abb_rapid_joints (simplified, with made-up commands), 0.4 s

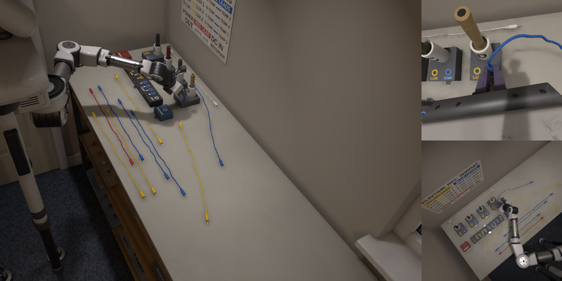R joints -70 90 97 106 -56 -58 -57, 848 167 924, 63 10 -77, 17 -99 1, 10. Torso joints 660. Base. Camera 129 -1117 2047, 42 59 -69, 86 -49 10
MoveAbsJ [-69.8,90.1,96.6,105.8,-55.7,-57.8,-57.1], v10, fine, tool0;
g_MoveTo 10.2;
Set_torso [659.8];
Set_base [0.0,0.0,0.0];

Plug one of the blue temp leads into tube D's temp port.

MoveAbsJ [-69.8,89.3,97.1,105.7,-54.5,-57.5,-57.4], v30, fine, tool0;
g_MoveTo 0.4;
Set_base [-0.1,0.1,0.0];
